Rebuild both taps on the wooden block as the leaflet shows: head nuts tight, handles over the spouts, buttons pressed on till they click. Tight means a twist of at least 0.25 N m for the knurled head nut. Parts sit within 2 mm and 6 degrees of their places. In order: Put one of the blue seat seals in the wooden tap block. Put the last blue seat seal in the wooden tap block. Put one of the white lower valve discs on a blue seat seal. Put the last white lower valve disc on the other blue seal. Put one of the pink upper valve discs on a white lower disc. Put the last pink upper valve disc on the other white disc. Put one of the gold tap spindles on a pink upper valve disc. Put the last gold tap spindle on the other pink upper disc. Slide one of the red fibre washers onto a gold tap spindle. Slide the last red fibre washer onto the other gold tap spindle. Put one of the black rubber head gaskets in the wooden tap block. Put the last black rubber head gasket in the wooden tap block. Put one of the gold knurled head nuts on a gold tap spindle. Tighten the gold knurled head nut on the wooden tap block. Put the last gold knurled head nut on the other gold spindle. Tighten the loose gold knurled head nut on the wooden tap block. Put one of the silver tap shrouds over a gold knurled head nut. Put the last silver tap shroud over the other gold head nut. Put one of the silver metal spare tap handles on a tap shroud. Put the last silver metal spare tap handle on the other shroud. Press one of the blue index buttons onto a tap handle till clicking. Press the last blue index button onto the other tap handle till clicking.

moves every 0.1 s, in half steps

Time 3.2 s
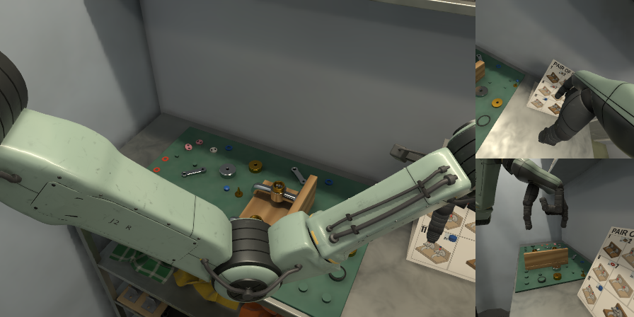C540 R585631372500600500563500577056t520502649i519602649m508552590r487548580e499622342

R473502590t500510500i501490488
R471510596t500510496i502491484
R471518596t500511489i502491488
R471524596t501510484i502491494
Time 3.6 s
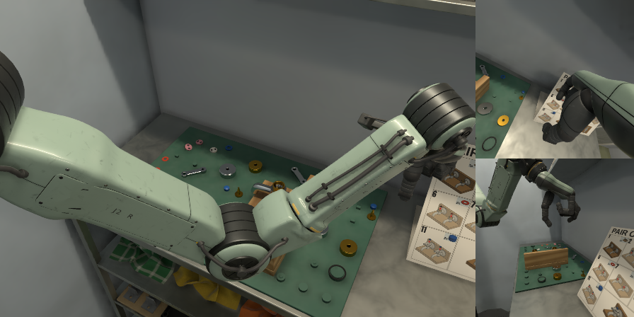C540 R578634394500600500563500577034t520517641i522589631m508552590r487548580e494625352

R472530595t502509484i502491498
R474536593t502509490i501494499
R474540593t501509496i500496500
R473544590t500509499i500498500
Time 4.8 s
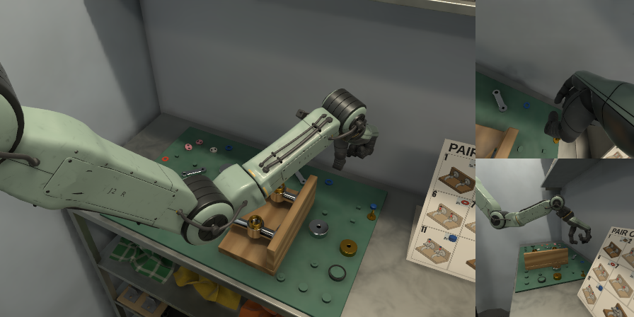C540 R563672448499600499563501577011t523534628i524577630m508552588r486548579e478631374

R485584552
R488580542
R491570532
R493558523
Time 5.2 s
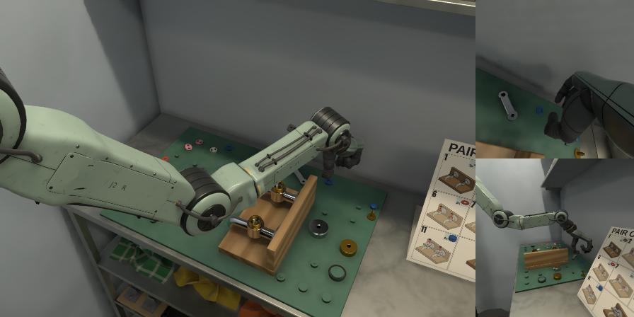C540 R560689457499600499563501577014t522533629i523579631m508552590r486548580e477630378

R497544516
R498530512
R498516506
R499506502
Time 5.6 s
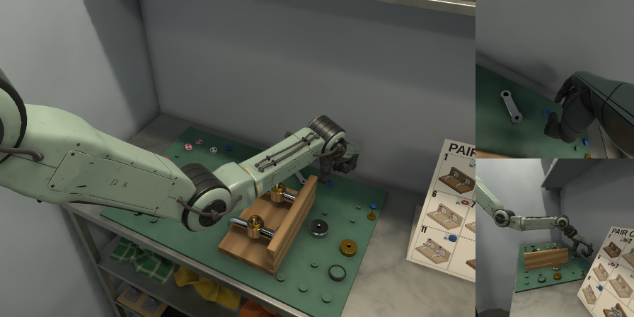C540 R559695460500600500563500577014t522533629i523579631m508552590r486548580e477629380

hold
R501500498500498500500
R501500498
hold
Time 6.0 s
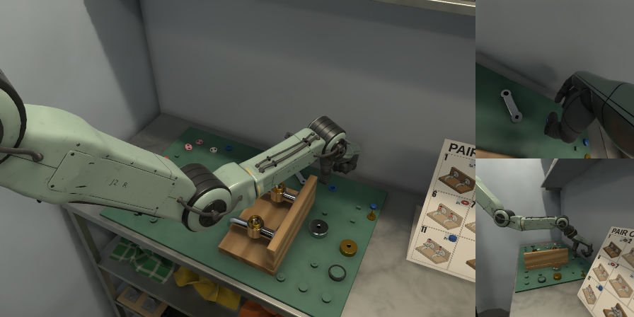C540 R559695459500600500563500578014t522533629i523579631m508552590r486548580e477629380

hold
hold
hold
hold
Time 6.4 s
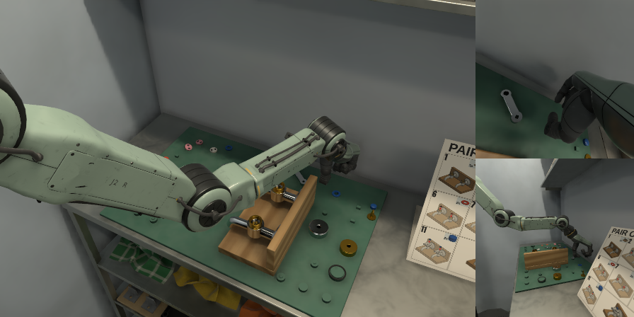C540 R559695459500600500563500578014t522533629i523579631m508552590r486548580e477629380

hold
hold
R500492497
R502484491
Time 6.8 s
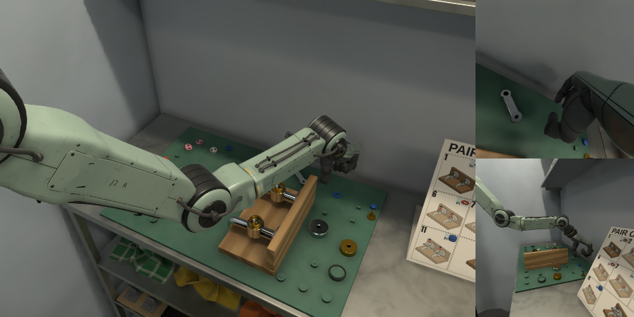C540 R559694459500600500563500578014t522533629i523579631m508552590r486548580e477630380

R508488475
R512496461
R513504456
R511510459
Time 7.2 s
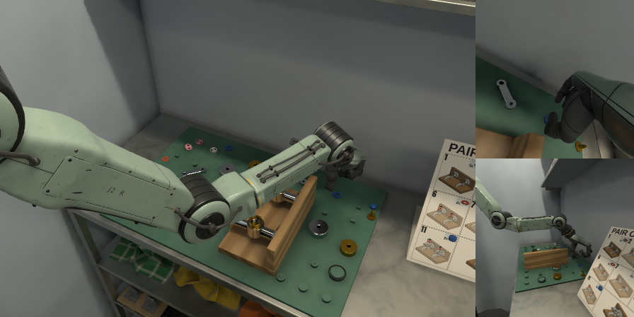C540 R562693452500600500563500578014t522533629i523579631m508552590r486548580e476632375

R507512470
R506508481
R502504491
hold
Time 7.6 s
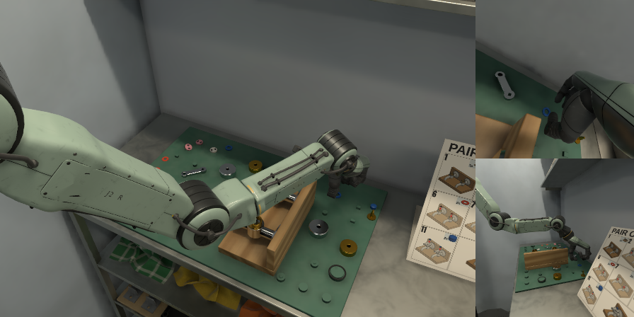C540 R563695447500600500563500578014t522533629i523579631m508552590r486548580e476633373

hold
R497510503500502500500
R495520506
R494522508
